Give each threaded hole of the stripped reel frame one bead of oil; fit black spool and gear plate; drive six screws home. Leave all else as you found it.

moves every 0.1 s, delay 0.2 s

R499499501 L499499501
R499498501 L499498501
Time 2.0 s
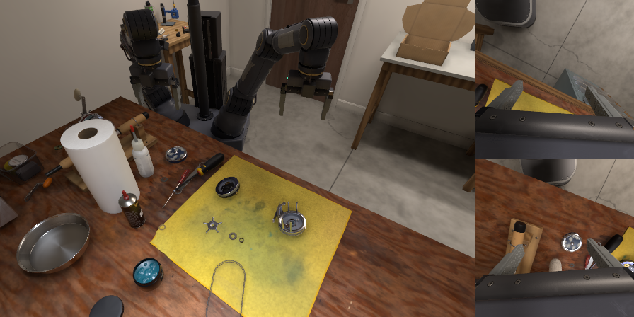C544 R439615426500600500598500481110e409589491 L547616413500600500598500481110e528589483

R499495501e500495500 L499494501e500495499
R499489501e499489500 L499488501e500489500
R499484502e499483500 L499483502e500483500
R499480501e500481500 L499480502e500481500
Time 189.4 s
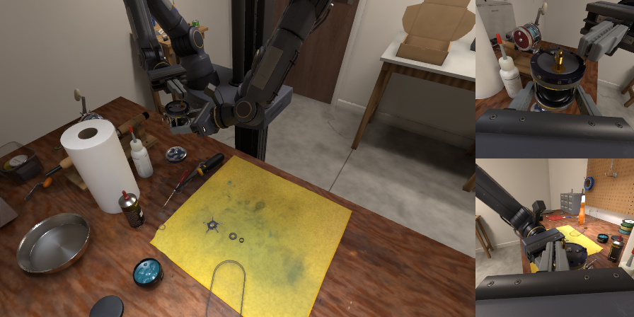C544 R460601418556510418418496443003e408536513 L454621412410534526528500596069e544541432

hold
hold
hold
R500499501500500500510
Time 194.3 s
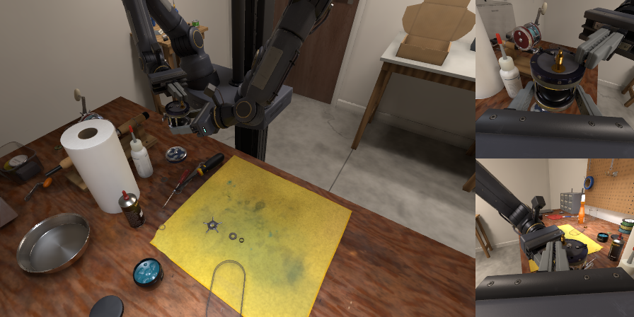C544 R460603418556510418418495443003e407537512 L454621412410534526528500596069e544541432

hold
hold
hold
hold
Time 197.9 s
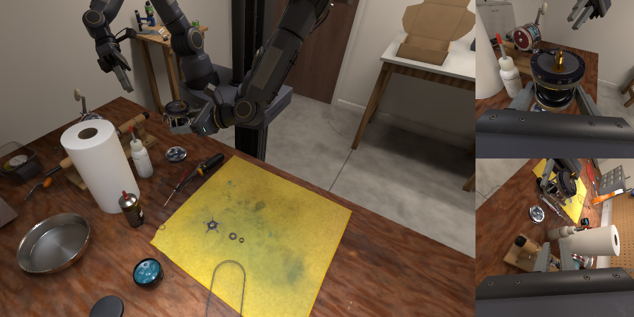C544 R414605433545561435504426433015e410530535 L454621412410534526528500596069e544541432

R468509504500479524497
R467509505501477524500
R467509505502476522500
R467509505503476521500
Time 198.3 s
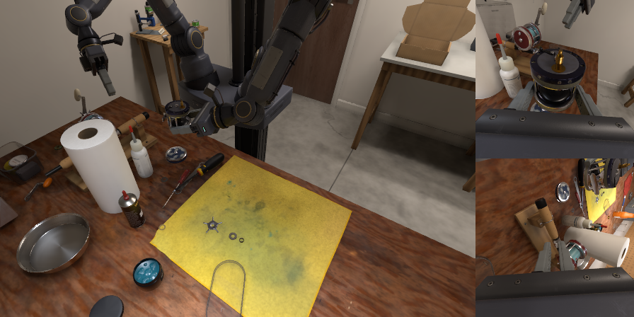C544 R399609434537577447551436442012e408532530 L454621412410534526528500596069e544541432

R466509505503475520500
R467508504504474519500
R467507504505473518500
R467507505505473517500
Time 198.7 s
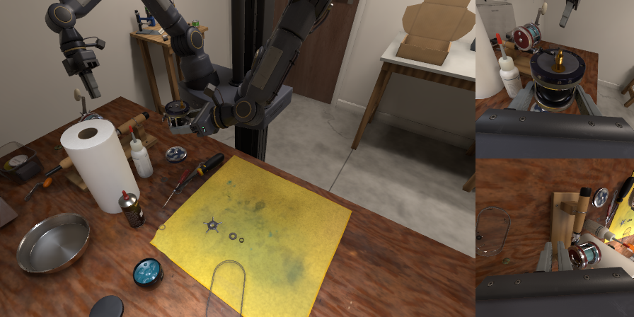C544 R385613436527589462585460466009e404535523 L454621412410534526528500596069e544541432

R466508505506472516500
R466508505507471515500
R467508505508471513500
R468509505508472511500
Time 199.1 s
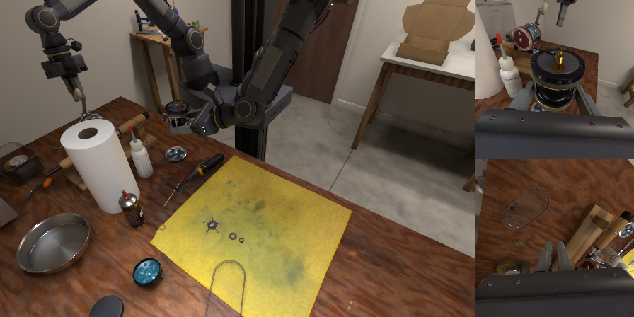C544 R370617437516596478599485503009e400540515 L454621412410534526528500596069e544541432

R470514505509474510500
R474521504508477508500
R483534503505485505500
R492541502502493503500
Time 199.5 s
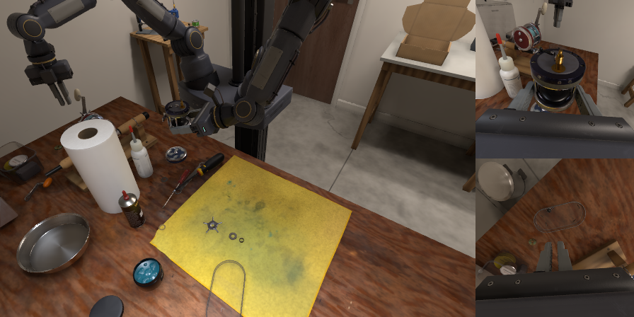C544 R356622439504600495591498542009e396547507 L454621412410534526528500596069e544541432

R498528502
R500510501
R501500501
hold
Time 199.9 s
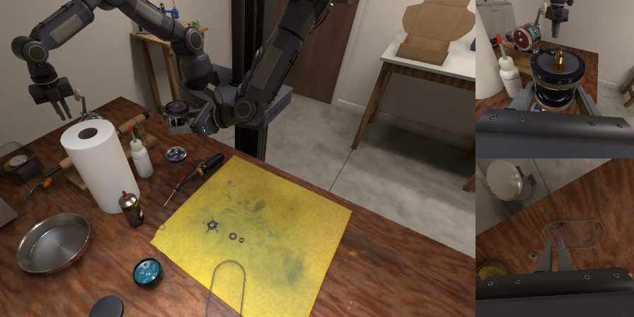C544 R351636439500600501583500555009e392553502 L454621412410534526528500596069e544541432

R501501501
R501512500
R501524499
R501528499
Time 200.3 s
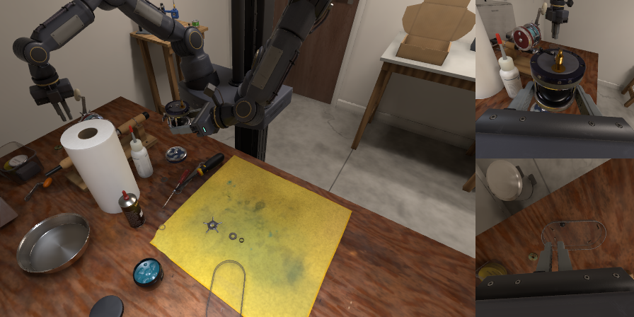C544 R351636439500600500584500555009e392553502 L454621412410534526528500596069e544541432

R501523500500501500500
R501517501
R501513501
R501507501
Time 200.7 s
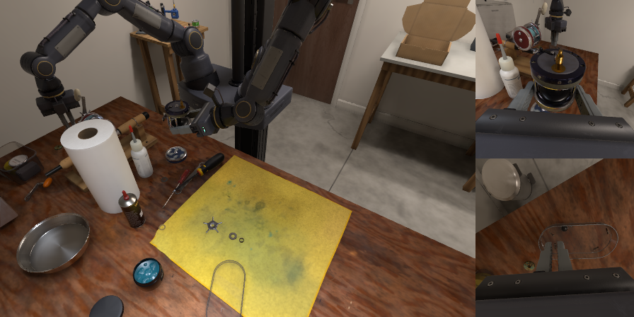C544 R351647439500600500584500554009e390557500 L454621412410534526528500596069e544541432

hold
hold
hold
hold
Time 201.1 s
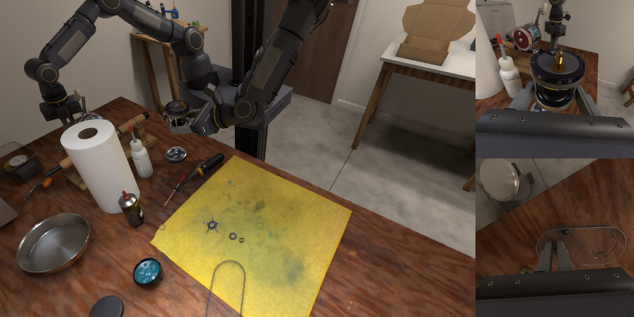C544 R352651439500600500584500554009e390558499 L454621412410534526528500596069e544541432

hold
R500498500
hold
R501499501
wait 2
R500501501
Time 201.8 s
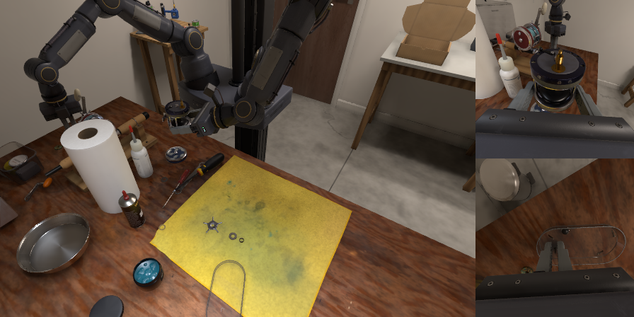C544 R352651439500600500584500554009e390558499 L454621412410534526528500596069e544541432

R500502501
R500502501
hold
hold
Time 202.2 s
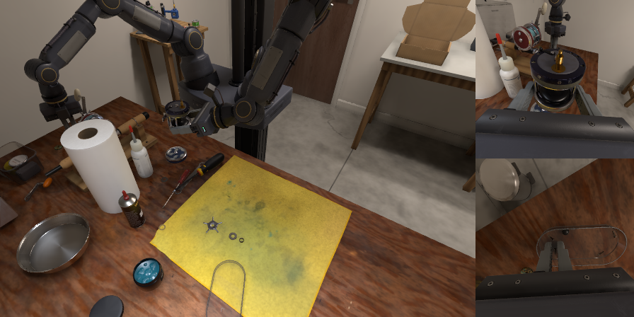C544 R351651439500600500584500554009e390559499 L454621412410534526528500596069e544541432

R500500501500500500497
hold
hold
hold
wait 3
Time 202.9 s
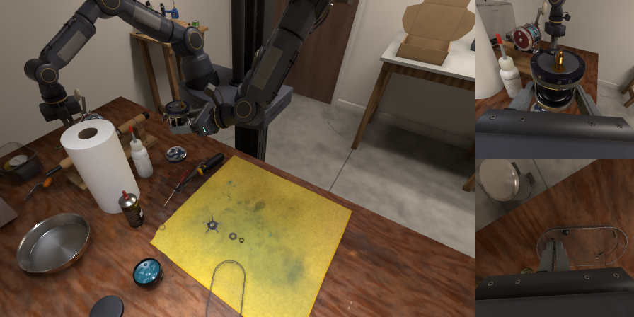C544 R351651439500600500584500554003e389559498 L454621412410534526528500596069e544541432

hold
R501485502
R502470504
R508460511
R515460520
R519458526
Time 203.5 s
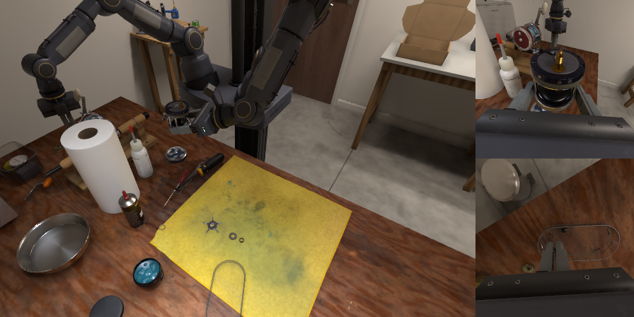C544 R351645439500600500584500554003e391556500 L454621412410534526528500596069e544541432

R522459528499502499500
R528463523497509496500
R535466516495518493500
R537474507492525491500
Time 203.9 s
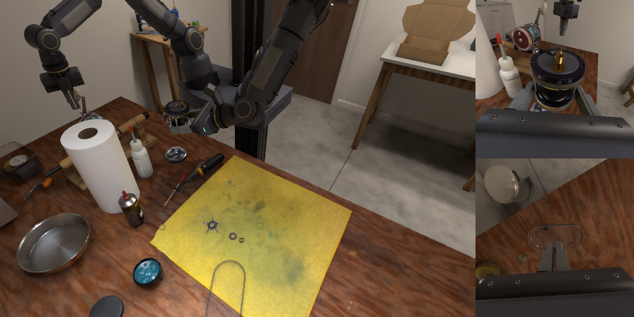C544 R359628449500600499585500553003e397543513 L454621412410534526528500596069e544541432

R536484498491528490500
R534490494491530488500
R534491492492530486500
R533491491493529485500
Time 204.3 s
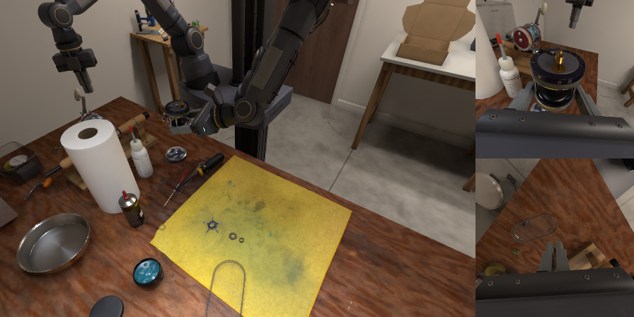C544 R374617452509599487597494523003e405534525 L454621412410534526528500596069e544541432

R533491491494528483500
R533492492494528482500
R533492492495527481500
R533491492496526480500
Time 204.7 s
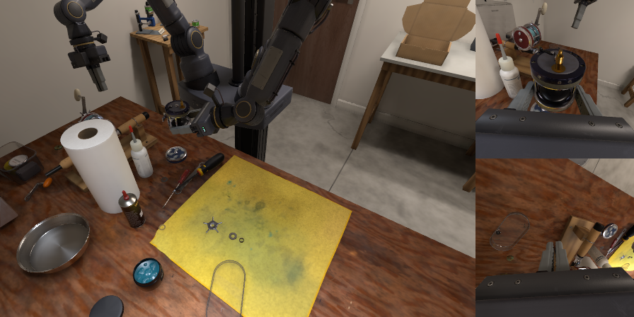C544 R388613448521593470594472481003e409531532 L454621412410534526528500596069e544541432

R533491491497526478500
R533490492498525477500
R532490492499524476500
R532490492499523475500
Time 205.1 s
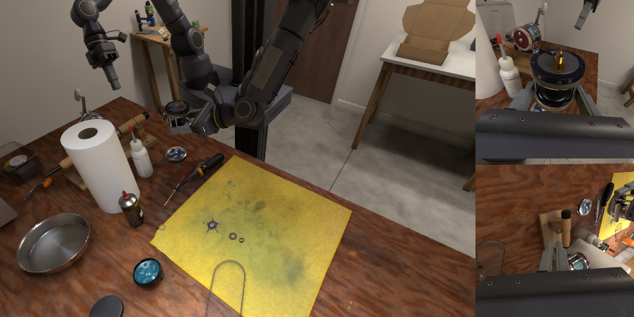C544 R403610444532583454567446450003e412529537 L454621412410534526528500596069e544541432

R533491492500522474500
R533490493501520474500
R533490493501519473500
R532490493501518472500
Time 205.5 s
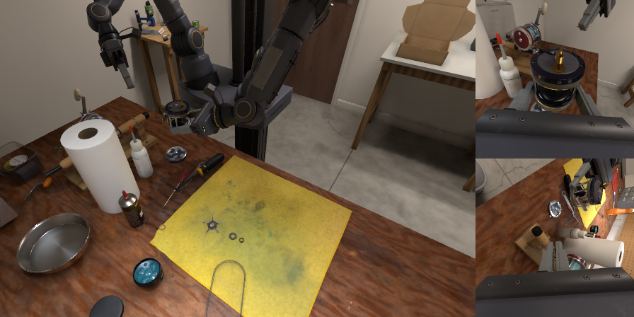C544 R416606440541568440523428434003e414528541 L454621412410534526528500596069e544541432

R532490493502517471500
R531489493503515470500
R532489493503513469500
R532489493503512469500
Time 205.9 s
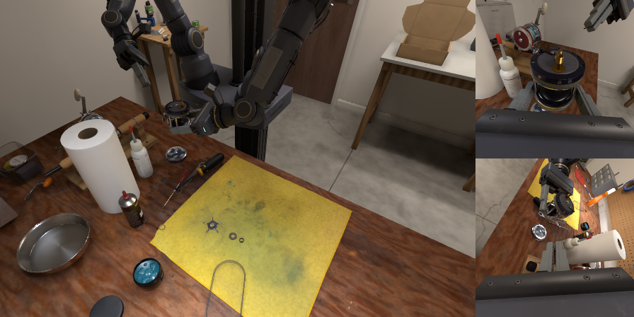C544 R430602437548552429474431432003e414528542 L454621412410534526528500596069e544541432

R531489493504511469500
R531489493504509468500
R531490493504507469500
R532492491504506470500
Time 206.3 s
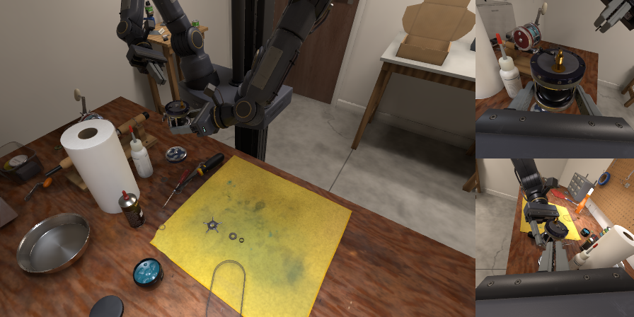C544 R444598433554532422435457437003e413529539 L454621412410534526528500596069e544541432

R530496488503505474500e496506467
R525504482502503483500
R519510480501501493500
R511507487500500498500
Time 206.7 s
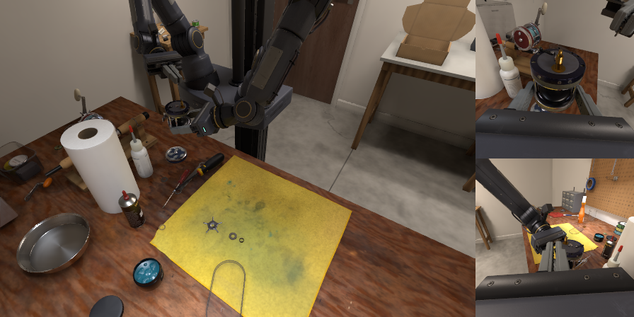C544 R457595429557513418419493442003e411531529 L454621412410534526528500596069e544541432

hold
R500499502
hold
hold
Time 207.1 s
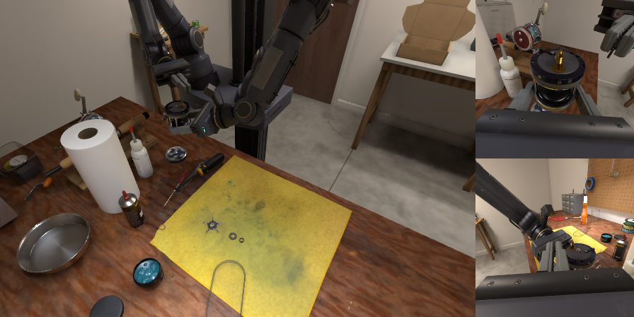C544 R463598423557510418418499443003e410533518 L454621412410534526528500596069e544541432

hold
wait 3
R492500497501500499500
R484500493502500497500
R481501491502500497500
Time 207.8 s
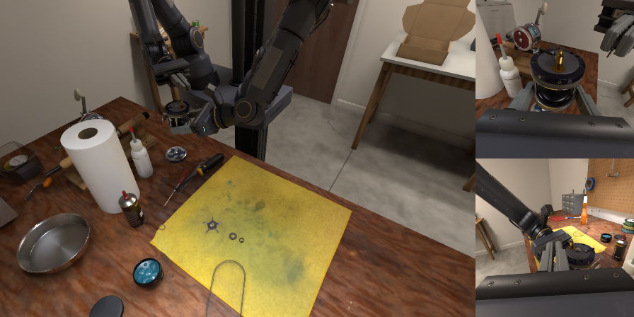C544 R463598423557510418418499443003e410533518 L454621412410534526528500596069e544541432

R483502492502500497500
R489504496
R496506500
R500505501
